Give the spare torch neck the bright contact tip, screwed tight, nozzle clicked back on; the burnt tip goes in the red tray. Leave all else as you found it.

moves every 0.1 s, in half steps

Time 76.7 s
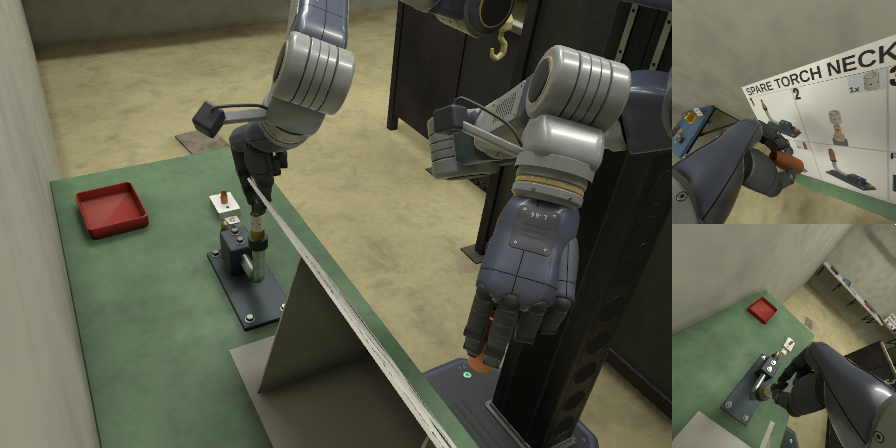C535 R476605409500600500438500579001t516535624i516557625m507544572r490540563l479539557e492531461 L538601346500600500540500592017t515470624i524438626m506439626r490457556l478458551e547594431

R501498503500392500500i502487495m500500497r500500497l501500497e474496580
R501498503500390500500t497512496m500500497l500500498e464524595
R501498503500390500500m500500497r500500497l500500498e463544608
R503498503500392500500 Lt502485496m500507497
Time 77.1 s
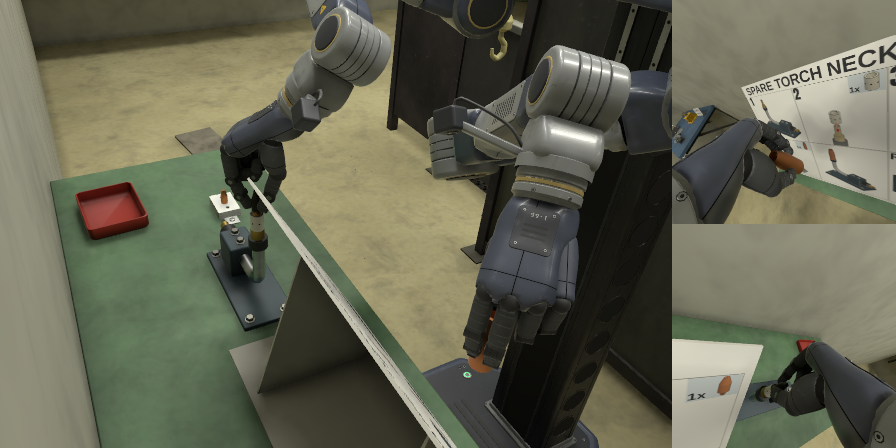C535 R476605408500600500402500517000t520535624i516557625m506544569r490540561l479540555e485534480 L538601346500600500540500592017t515470624i524438626m506439626r490457556l478458551e546594430

R502498505500394500500t494511496m500500497r500501497l500501498
R502498507500394500500
R501498509500400500500t492509497i502487496m500500497r500501498l500501498e506528598
R499498508500414500500e508526576
